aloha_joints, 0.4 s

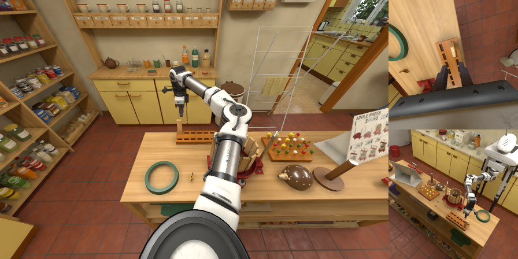R joints 27 97 -88 67 -84 95 -49, 869 74 206, 0 0 -100, 100 -1 0, 27. Torso joints 670. Base. Head 0 44. Camera 252 0 665, 72 0 -69, 0 -100 0
[0.473, 1.694, -1.531, 1.170, -1.471, 1.657, -0.858, 0.24, 0.670, 0.000, 0.000, 0.000, 0.000, 0.768]

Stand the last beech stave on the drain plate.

[0.423, 1.662, -1.556, 1.134, -1.494, 1.621, -0.863, 0.24, 0.670, 0.000, 0.000, 0.000, 0.000, 0.768]
